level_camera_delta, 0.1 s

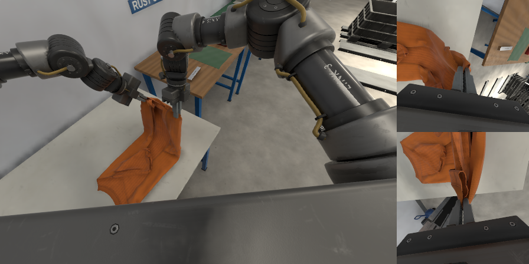R -88 450 367, -9 95 -29, 52 29 80, 5. L -249 452 461, 27 87 41, 48 -50 73, 3. Base. Head -5 58. Camera 733, 0 85 53, 100 0 0

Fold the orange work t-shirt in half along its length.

R510500501500502500497 L511499505501502500498 B500500512
